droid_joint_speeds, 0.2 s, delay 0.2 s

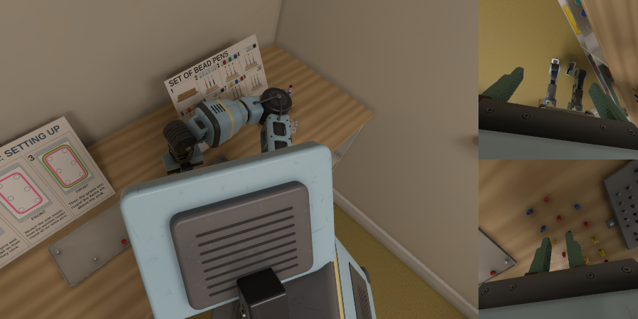R joints 101 94 -59 131 -84 96 -78, 347 -422 879, 0 -1 -100, -90 -44 0, 25. L joints 152 38 -78 124 126 -100 92, 340 135 1044, 0 0 -100, 0 -100 0, 110. Torso joints 308. Base. Camera 217 66 1741, -4 -55 -83, -100 -5 8

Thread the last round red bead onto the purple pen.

[0.18, -0.81, -0.24, -0.27, -0.26, 0.18, 0.15, 0.77, -0.01, 0.00, -0.01, 0.02, -0.01, 0.01, 0.01, 0.00, 0.007, 0.000, 0.000, 0.00]
